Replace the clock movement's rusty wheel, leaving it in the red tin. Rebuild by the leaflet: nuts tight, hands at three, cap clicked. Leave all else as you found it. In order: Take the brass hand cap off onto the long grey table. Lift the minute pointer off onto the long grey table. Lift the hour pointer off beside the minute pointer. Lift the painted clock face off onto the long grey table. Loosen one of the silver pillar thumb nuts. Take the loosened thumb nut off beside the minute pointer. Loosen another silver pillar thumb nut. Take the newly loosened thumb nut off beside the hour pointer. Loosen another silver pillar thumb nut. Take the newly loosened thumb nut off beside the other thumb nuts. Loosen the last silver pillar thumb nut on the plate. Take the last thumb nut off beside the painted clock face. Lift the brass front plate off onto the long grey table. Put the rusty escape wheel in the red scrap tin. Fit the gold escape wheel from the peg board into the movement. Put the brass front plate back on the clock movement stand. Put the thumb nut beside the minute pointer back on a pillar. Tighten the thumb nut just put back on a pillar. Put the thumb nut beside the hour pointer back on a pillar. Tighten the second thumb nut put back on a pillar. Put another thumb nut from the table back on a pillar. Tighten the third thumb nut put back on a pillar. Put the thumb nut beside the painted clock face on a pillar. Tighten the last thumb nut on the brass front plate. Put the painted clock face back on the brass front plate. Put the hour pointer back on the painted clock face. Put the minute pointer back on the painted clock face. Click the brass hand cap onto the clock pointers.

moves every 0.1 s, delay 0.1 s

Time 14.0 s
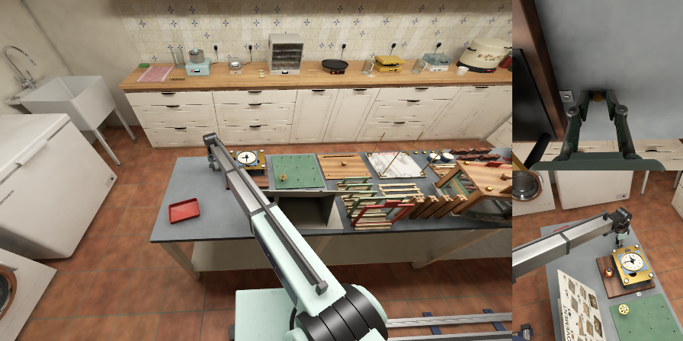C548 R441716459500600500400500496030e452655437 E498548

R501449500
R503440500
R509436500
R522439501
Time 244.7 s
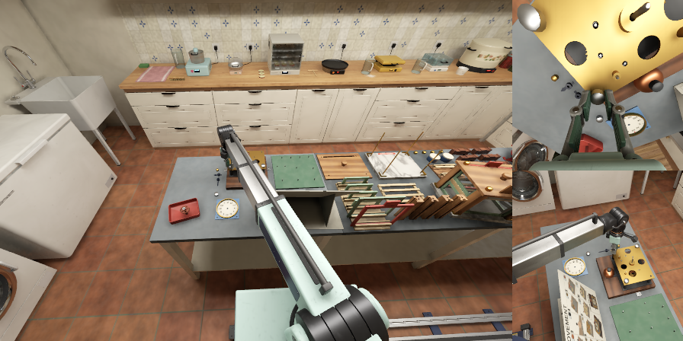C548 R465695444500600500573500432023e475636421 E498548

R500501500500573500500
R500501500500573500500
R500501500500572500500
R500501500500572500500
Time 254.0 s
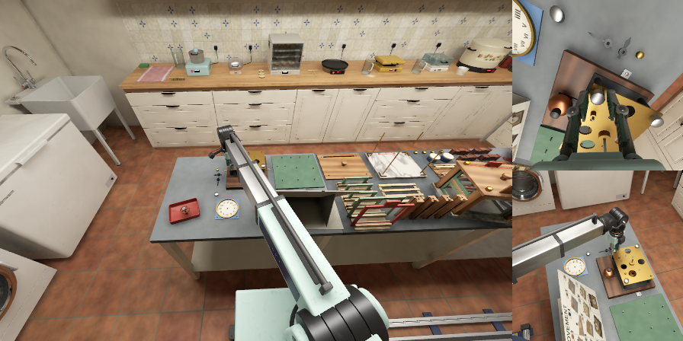C548 R466695444500600500430500572031e475636420 E498548

R500500500500428500500
R500500500500428500500
R500500500500428500500
R500500500500427500500
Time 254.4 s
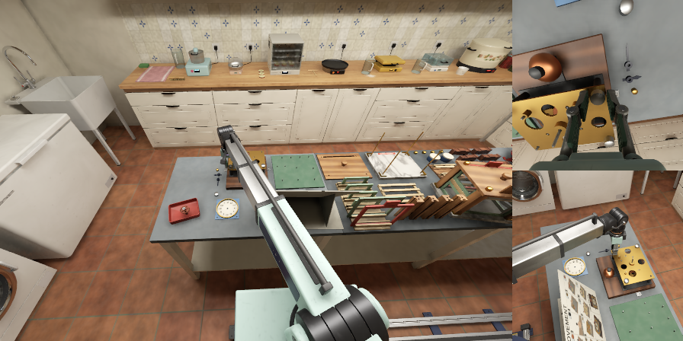C548 R466695444500600500400500491031e475636420 E498548

R500500500500427499500
R500500500500427499500
R500500500500428500500
R500500500500428500500
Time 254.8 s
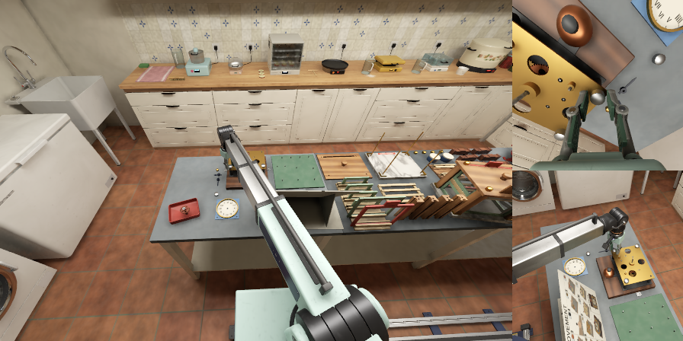C548 R465695444500600500436500423031e475636420 E498548

R500500500500427500500
R500500500500429500500
R500500500500437500500
R500500500500447500500
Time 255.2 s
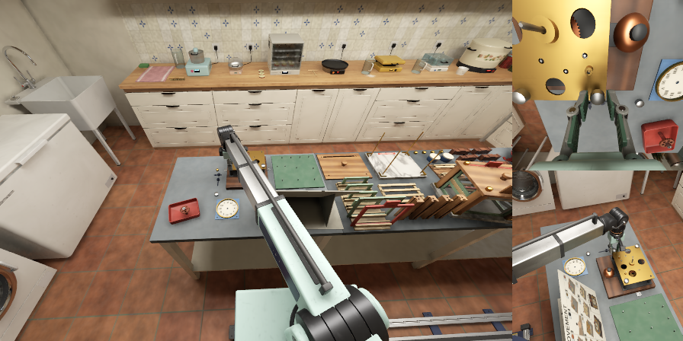C548 R465695444500600500529500404031e475636421 E498548

R500500500500458500500
R500500500500468500469
R500500500500481500500
hold
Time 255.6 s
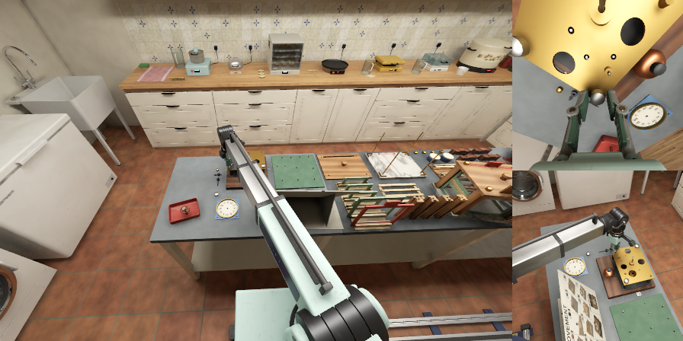C548 R466695444500600500569500428031e475636421 E498548

hold
hold
hold
R500500500500525500500
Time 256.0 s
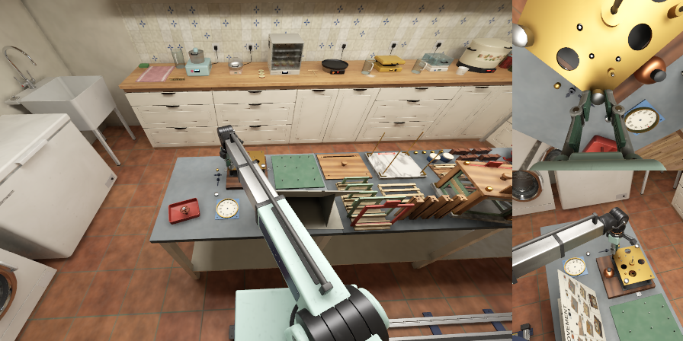C548 R465695444500600500574500433023e475636421 E498548

R500500500500550500500
R500500500500567500500
R500500500500571500500
R500500500500572500500
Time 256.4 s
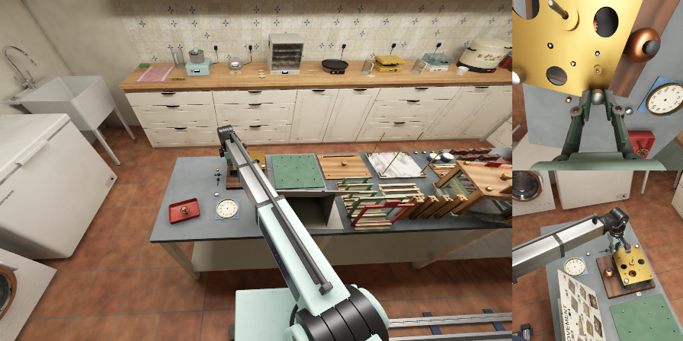C548 R465695444500600500525500403023e475636421 E498548

R500500500500572500500
R500500500500573500500
R500500500500573500500
R500500500500573500500
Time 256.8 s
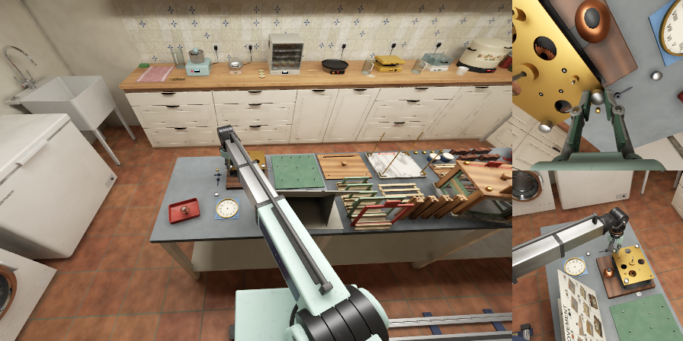C548 R465695444500600500432500427023e475637420 E498548

R500500500500572500500
R500500500500572500500
R500500500500573500500
R500500500500573500500
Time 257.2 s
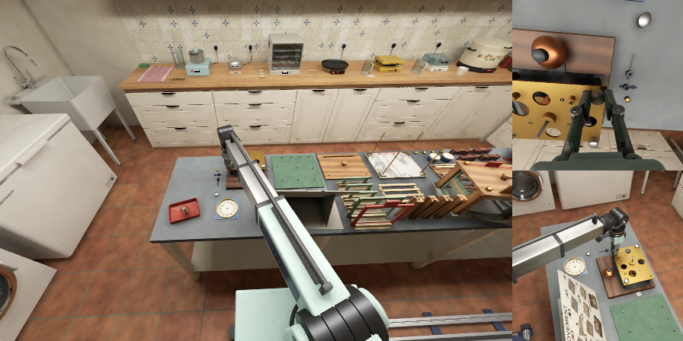C548 R465695444500600500400500507023e475637421 E498548

R500500500500573500500
R500500500500573500500
R500500500500573500500
R500500500500572500500
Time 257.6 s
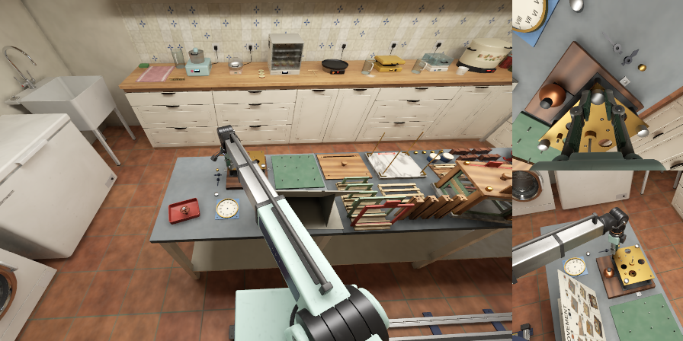C548 R466695444500600500434500575023e475637421 E498548

R500500500500572500500
R500500500500573500500
R500500500500571500500
R500500500500563500500
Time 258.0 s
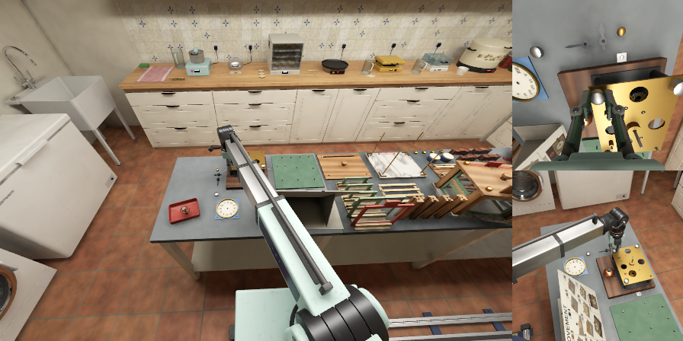C548 R466695444500600500517500598023e475637421 E498548

R500500500500553500500
R500500500500542500500
R500499500500532500510
R500499500500519500508
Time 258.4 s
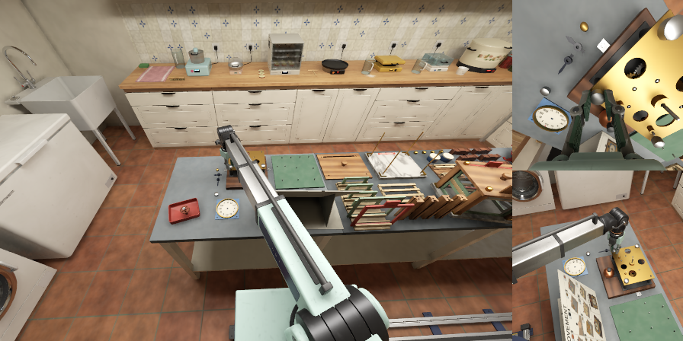C548 R466695444500600500575500566024e475637421 E498548

hold
hold
R500500500500496500500
R500500500500475500500
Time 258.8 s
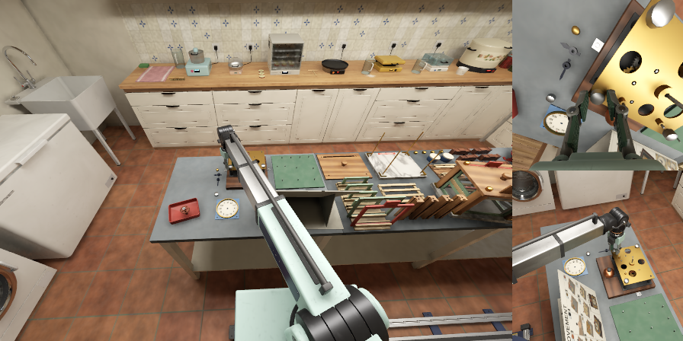C548 R466695444500600500579500561031e475636421 E498548

R500500500500452500500
R500501500500435500500
R500500500500429500500
R500500500500428500500
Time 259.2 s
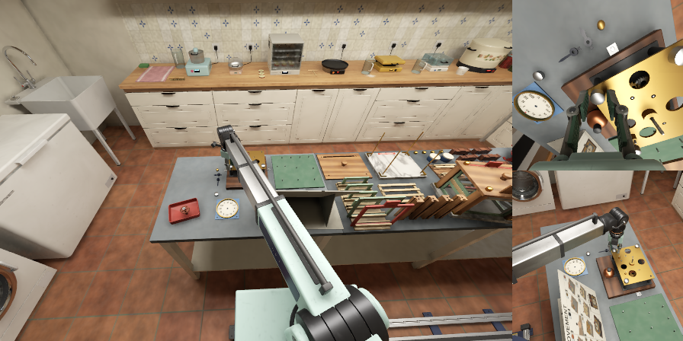C548 R466695444500600500523500597031e475637421 E498548

R500500500500428500500
R500500500500428500500
R500500500500427500500
R500500500500427500500
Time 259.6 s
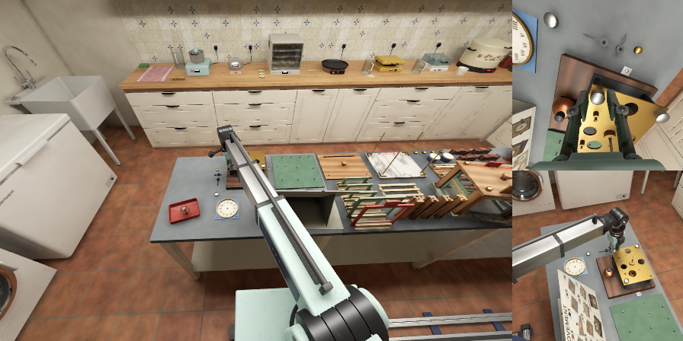C548 R466695444500600500439500579031e475637420 E498548

R500500500500427500500
R500500500500428500500
R500500500500428500500
R500500500500428500500
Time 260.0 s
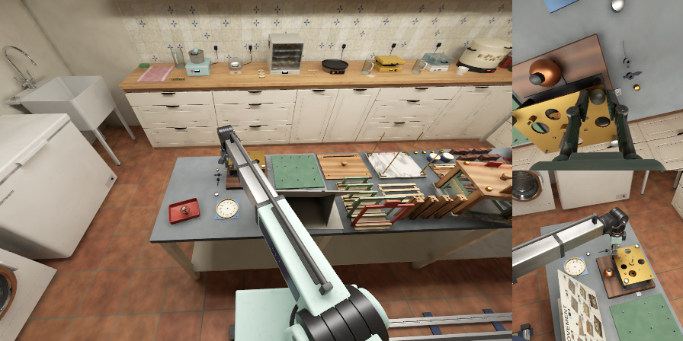C548 R466695444500600500400500502031e475637420 E498548

R500500500500427500500
R500500500500427500500
R500500500500427500500
R500500500500428500500
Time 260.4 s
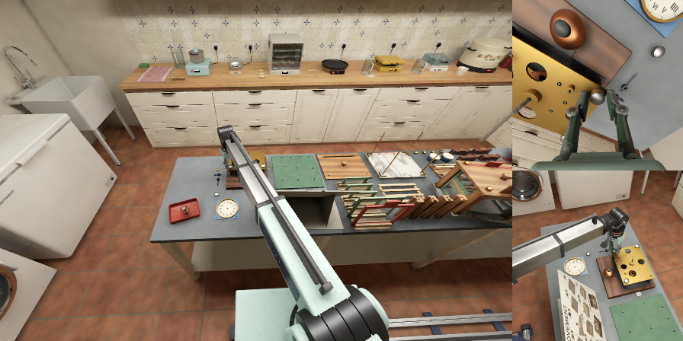C548 R466695444500600500428500431031e475637420 E498548

R500500500500428500500
R500500500500427500500
R500500500500429500500
R500500500500437500500
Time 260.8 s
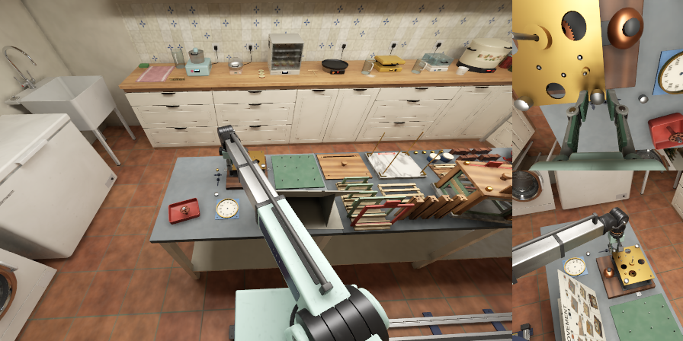C548 R466695444500600500519500402031e475637421 E498548

R500500500500447500500
R500500500500458500500
R500500500501468500469
R500500500501481500500
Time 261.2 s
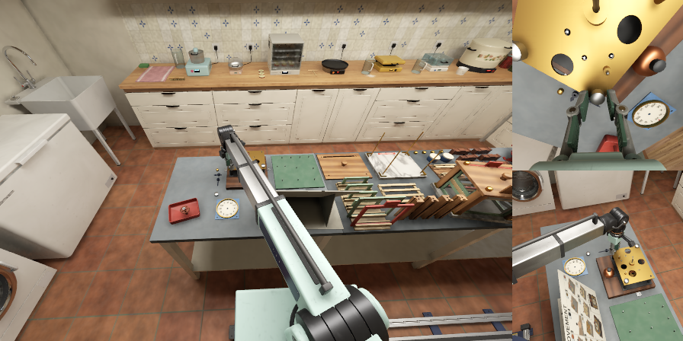C548 R466695444500600500566500425031e475637421 E498548

hold
hold
hold
hold
R500500500500522500500
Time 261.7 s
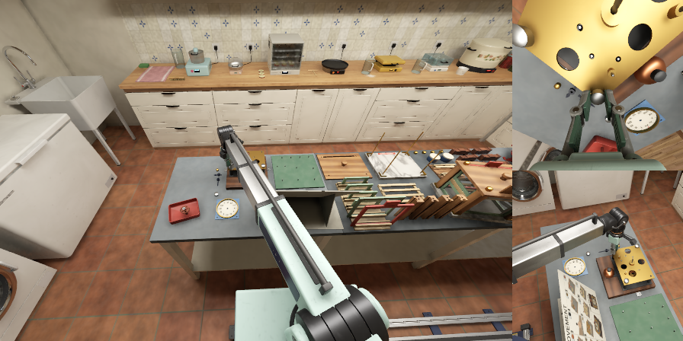C548 R466695444500600500574500433023e475637420 E498548

R500500500500545500500
R500500500500561500500
R500500500500565500500
R500500500500566500500
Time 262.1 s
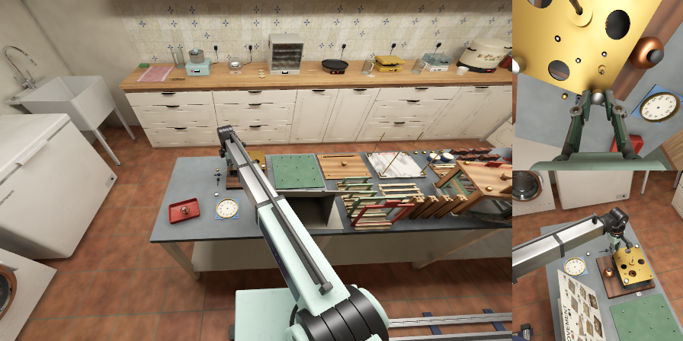C548 R466695444500600500530500405023e475637420 E498548

R500500500500566500500
R500500500500566500500
R500500500500566500500
R500500500500566500500
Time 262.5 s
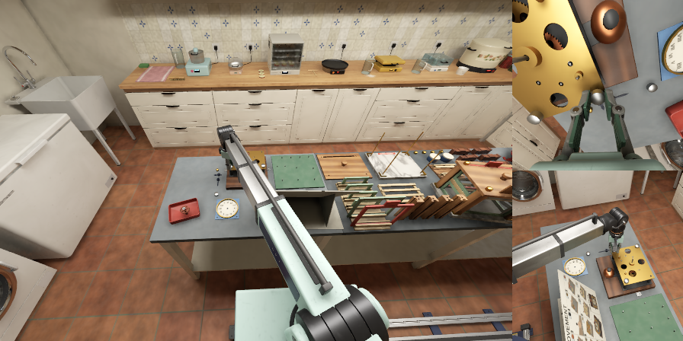C548 R466695444500600500452500412023e475637421 E498548

R500500500500566500500
R500500500500566500500
R500500500500566500500
R500500500500566500500
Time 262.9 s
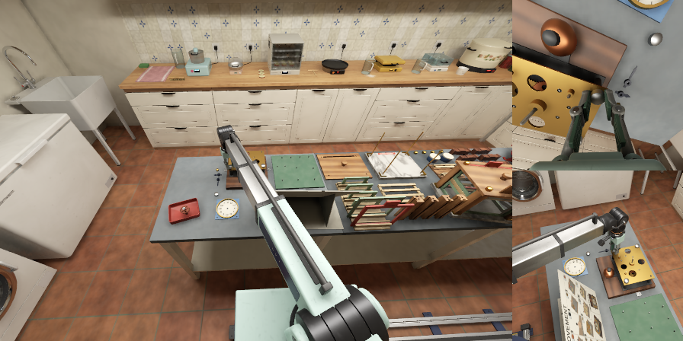C548 R465695444500600500403500475023e475637421 E498548

R500500500500566500500
R500500500500566500500
R500500500500566500500
R500500500500566500500
